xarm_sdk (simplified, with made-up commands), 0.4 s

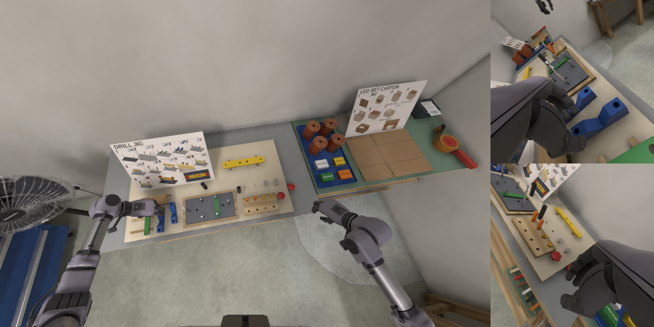R 310 -320 188, 0 0 -100, 82 57 0, 22, tips 15 29 124, 22 66 126, 5 65 125, -11 40 66, -27 38 60. L 325 444 81, 0 -1 -100, -17 99 -1, 36, tips 15 -21 124, 23 -72 125, 5 -72 125, -11 -40 66, -27 -38 60. Base. Head 0 66. Camera 220 0 928, 41 0 -91, 0 -100 0
right.set_servo_cartesian([309.9, -319.5, 187.6, -180.0, -0.1, 125.0])
right.set_gripper_position(193)
right.move_thumb(14.9, 28.7, 124.1)
right.move_index(22.1, 65.9, 125.5)
right.move_middle(5.0, 65.1, 125.3)
right.move_ring(-11.3, 40.3, 66.1)
right.move_little(-27.1, 37.7, 59.5)
left.set_servo_cartesian([324.6, 443.7, 80.9, -179.7, -0.1, -170.1])
left.set_gripper_position(321)
left.move_thumb(14.9, -20.9, 124.4)
left.move_index(22.8, -72.3, 125.2)
left.move_middle(5.0, -72.0, 124.9)
left.move_ring(-11.3, -39.9, 65.9)
left.move_little(-27.1, -37.9, 59.6)
base.move(0.0, 0.0, 0.0)
head.move(0.0, 65.8)

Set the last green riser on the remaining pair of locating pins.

right.set_servo_cartesian([309.9, -319.5, 187.6, -179.9, 0.0, 125.0])
right.set_gripper_position(190)
right.move_thumb(15.0, 29.4, 124.1)
right.move_index(22.6, 66.7, 125.3)
right.move_middle(5.0, 65.0, 125.1)
right.move_ring(-11.4, 40.3, 65.8)
right.move_little(-27.3, 37.5, 58.9)
left.set_servo_cartesian([279.4, 502.2, 72.4, -180.2, -0.1, -170.1])
left.set_gripper_position(323)
left.move_thumb(15.0, -20.2, 124.4)
left.move_index(23.1, -71.5, 125.2)
left.move_ring(-11.4, -40.0, 65.8)
left.move_little(-27.4, -37.8, 59.7)
base.move(0.0, 0.2, 0.0)
